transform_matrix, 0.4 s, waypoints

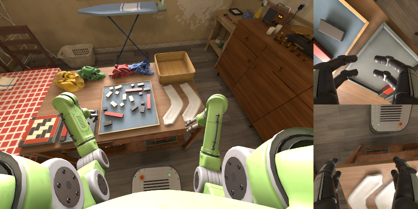R 359 -285 72, 0 0 -100, 0 100 0, 126, tips 18 -74 147, 18 74 147, -18 74 147, -18 -74 147. L 451 404 48, 5 6 -100, -66 75 1, 34, tips 18 25 130, 18 -25 131, -18 -25 131, -18 25 131. Base. Camera 102 -5 745, 55 -4 -84, -8 -100 0
right matrix: -1.000 0.000 -0.002 0.359 0.000 1.000 -0.001 -0.285 0.002 -0.001 -1.000 0.072; gripper: 0.126; thumb: 0.018 -0.074 0.147; index: 0.018 0.074 0.147; middle: -0.018 0.074 0.147; ring: -0.018 -0.074 0.147
left matrix: -0.747 -0.663 0.053 0.451 -0.660 0.749 0.055 0.404 -0.076 0.006 -0.997 0.048; gripper: 0.034; thumb: 0.018 0.025 0.130; index: 0.018 -0.025 0.131; middle: -0.018 -0.025 0.131; ring: -0.018 0.025 0.131
base: 0.000 0.000 0.000

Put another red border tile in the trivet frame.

right matrix: -1.000 0.000 -0.002 0.359 0.000 1.000 0.000 -0.285 0.002 0.000 -1.000 0.071
left matrix: -0.342 -0.940 0.001 0.507 -0.940 0.342 0.011 0.280 -0.011 0.003 -1.000 0.041; middle: -0.018 -0.024 0.131
